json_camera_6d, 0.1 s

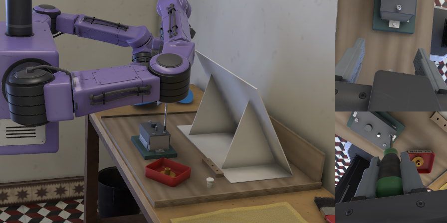R 2 -82 1510, -7 94 34, 90 21 -39, 30. L -68 -33 1702, 9 97 -24, -97 2 -26, 78. Base. Camera 1486, 7 -94 -34
{"right": {"position": [0.002, -0.082, 1.510], "rotation": [0.432, -0.274, 0.859, 0.899, 0.207, -0.386], "gripper": 0.030}, "left": {"position": [-0.068, -0.033, 1.702], "rotation": [0.247, -0.253, -0.935, -0.965, 0.023, -0.261], "gripper": 0.078}, "base": [0.000, 0.000, 0.000]}

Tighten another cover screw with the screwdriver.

{"right": {"position": [0.002, -0.075, 1.513], "rotation": [0.455, -0.262, 0.851, 0.888, 0.209, -0.410], "gripper": 0.000}, "left": {"position": [-0.068, -0.033, 1.702], "rotation": [0.247, -0.253, -0.935, -0.965, 0.024, -0.261], "gripper": 0.078}, "base": [0.000, 0.000, 0.000]}
